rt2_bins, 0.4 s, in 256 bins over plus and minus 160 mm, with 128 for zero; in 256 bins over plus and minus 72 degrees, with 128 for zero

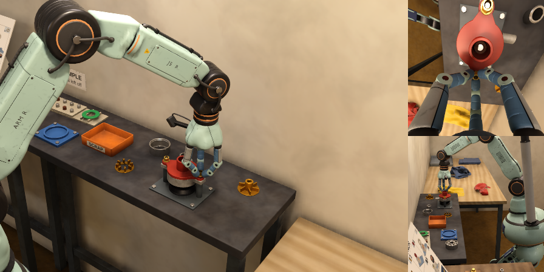R 477 -115 89, -1 3 -100, 99 -16 -2, 8, tips 0 -12 146, 10 6 147, -10 5 146. Base. Camera -273 -872 855, 60 60 -53, 73 -68 5

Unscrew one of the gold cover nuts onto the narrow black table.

0 128 128 129 128 126 217 255 128 128 128 129 127 128 128 128 128 128 128 128
